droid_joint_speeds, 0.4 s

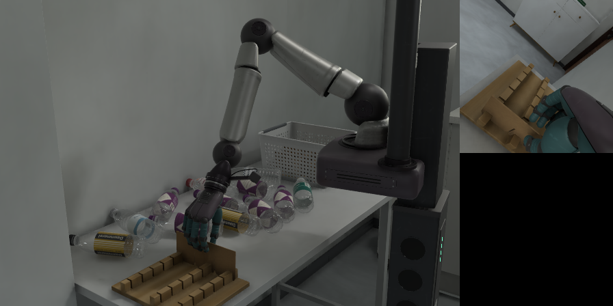R joints -6 60 39 112 -10 -5 -53, 350 358 838, 0 2 -100, 7 100 2, 20, tips 15 29 124, 21 64 125, 4 64 126, -13 65 121, -28 67 110. Torso joints 736. Base. Camera -303 1418 1453, 46 -84 -29, -88 -48 -2

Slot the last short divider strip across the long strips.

[0.00, 0.01, 0.00, -0.01, 0.00, 0.00, 0.00, 0.89, 0.000, 0.013, 0.000, 0.000, -0.010, 0.000, 0.000, -0.015, 0.000, 0.000, -0.013, 0.000, 0.002, -0.015, 0.000, 0.000, 0.000, 0.000, 0.000]
